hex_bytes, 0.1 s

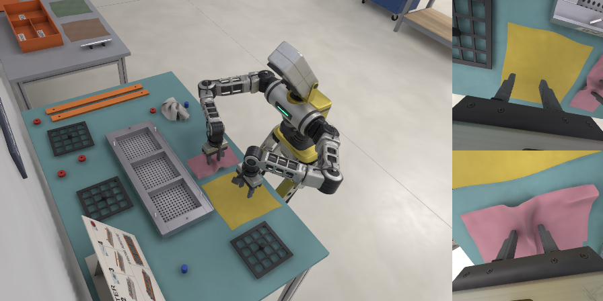R 59 1253 1104, 1 100 0, -84 1 -54, 43. L 190 1145 858, 0 100 0, -54 0 84, 50. Base. Camera 1267, 7 73 68, 100 -9 0

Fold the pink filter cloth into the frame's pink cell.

80080080080080080093E8008008008008008008C6800800800
